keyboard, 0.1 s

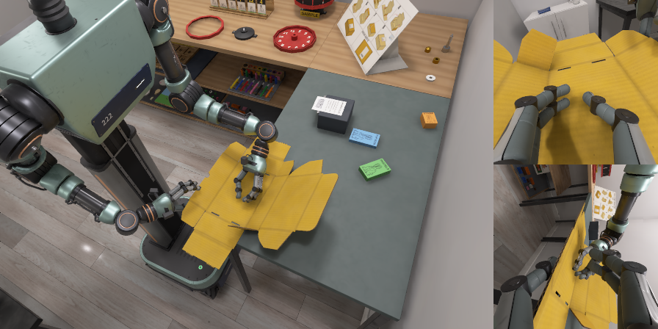R -281 894 546, 78 27 57, 21 -96 16, 45, tips 0 -35 147, 12 28 147, -12 28 147. L -116 923 537, -41 52 -75, -78 23 59, 18, tips 0 19 146, 12 -16 146, -12 -16 146. Base. Camera 1764, -9 81 58, 99 11 0

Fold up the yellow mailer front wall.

R> d11 r7 s5 k2 q2 j2 x15 thumb 0 1 0 L> x15
